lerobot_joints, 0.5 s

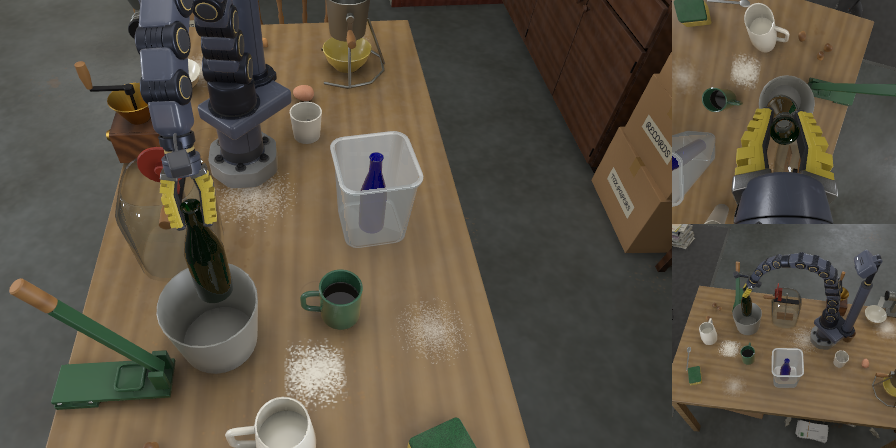R joints 54 5 -6 24 22 15 157, 324 -333 349, 35 -27 -89, -61 -79 0, 22. Camera 796 -569 915, -42 48 -77, 75 66 0
{"j1.pos": 53.8, "j2.pos": 5.2, "j3.pos": -5.8, "j4.pos": 23.7, "j5.pos": 22.5, "j6.pos": 15.0, "j7.pos": 156.9, "grip.pos": 25}

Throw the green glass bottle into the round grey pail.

{"j1.pos": 55.6, "j2.pos": 5.7, "j3.pos": -5.5, "j4.pos": 24.2, "j5.pos": 22.4, "j6.pos": 13.5, "j7.pos": 157.1, "grip.pos": 16}
